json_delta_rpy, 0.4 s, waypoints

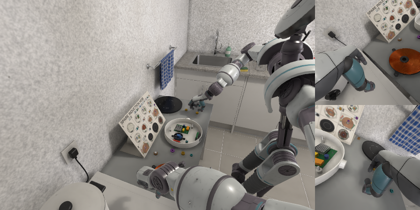R 460 -311 848, 4 7 -100, 98 -19 3, 14, tips 24 34 133, 26 83 136, 9 54 92. L 522 501 955, 1 0 -100, -95 31 -1, 50, tips 21 -10 153, 21 -106 155, 8 -54 93. Base. Camera 301 879 1702, 33 -76 -56, -93 -37 -4

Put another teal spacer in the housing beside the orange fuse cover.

{"right": {"position": {"x": -7.0, "y": -169.0, "z": -7.4}, "rotation": {"roll": -12.3, "pitch": 3.5, "yaw": -13.7}, "thumb": {"thumb_x": 0.1, "thumb_y": 0.4, "thumb_z": 0.0}, "index": {"index_x": -0.7, "index_y": 0.3, "index_z": -0.1}, "middle": {"middle_x": 0.0, "middle_y": 0.0, "middle_z": 0.1}}, "left": {"position": {"x": -0.1, "y": -0.3, "z": -0.7}, "rotation": {"roll": 0.0, "pitch": 0.1, "yaw": 0.0}, "grip": 0.41, "thumb": {"thumb_x": 0.1, "thumb_y": -0.3, "thumb_z": 0.0}, "index": {"index_x": 0.0, "index_y": -0.2, "index_z": 0.0}, "middle": {"middle_x": 0.0, "middle_y": 0.4, "middle_z": -0.7}}, "base": {"forward": -0.1, "left": -0.1, "turn_left": 0.0}}
